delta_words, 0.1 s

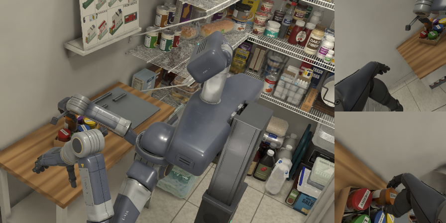R -255 944 1239, 15 91 39, -73 -16 66, 42, tips 9 19 124, 25 73 125, 6 79 126, -10 43 56, -22 42 51. L -189 829 787, 0 100 0, 87 0 -50, 96, tips 15 12 123, 21 -106 124, 4 -106 125, -13 -107 122, -28 -104 102. Base. Camera 1070, 10 56 82, 98 -18 0

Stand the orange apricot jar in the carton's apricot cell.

R down 4 near 1 tipaway 0 close 15t502526493i498490498m500485496r500500500l501499501 L right 0 B500500500
